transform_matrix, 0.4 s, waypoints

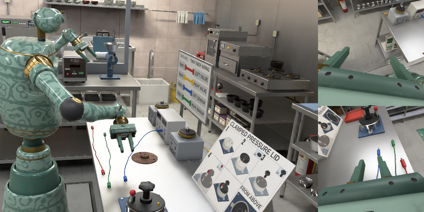R 425 -500 96, 8 -85 -52, -100 -8 -1, 34. L 344 478 319, 69 -26 -68, -46 -88 -14, 110. Base. Camera 171 -1813 708, 27 92 -29, 96 -26 7
right matrix: 0.029 -0.997 0.076 0.425 -0.519 -0.080 -0.851 -0.500 0.855 -0.015 -0.519 0.096; gripper: 0.034
left matrix: 0.558 -0.462 0.690 0.344 -0.407 -0.876 -0.258 0.478 0.724 -0.137 -0.677 0.319; gripper: 0.110
base: 0.000 0.000 0.000

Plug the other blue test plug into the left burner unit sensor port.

right matrix: -0.066 -0.995 -0.070 0.407 -0.544 0.094 -0.834 -0.541 0.837 -0.017 -0.548 0.053
left matrix: 0.558 -0.462 0.689 0.344 -0.407 -0.876 -0.258 0.478 0.723 -0.137 -0.677 0.319
